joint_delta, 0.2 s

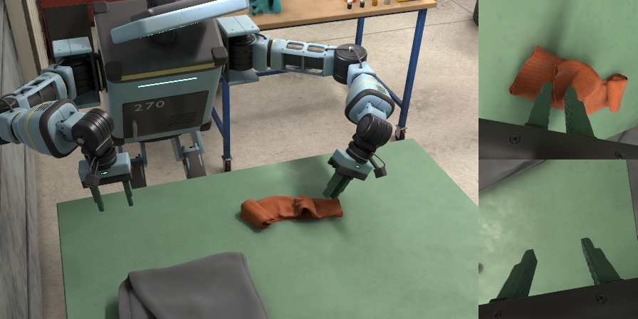R joints 129 39 -82 86 99 -98 -123, 574 -216 174, 2 11 -99, -15 -98 -11, 58. L joints 122 63 -98 82 122 -71 18, 566 351 54, 7 -54 -84, 9 -84 54, 18. Torso joints 351. Base. Camera 1702 -267 1091, -77 24 -59, 30 95 0

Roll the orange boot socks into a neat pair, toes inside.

R500499500498501499499500 L472517510510526542503500 B500500500
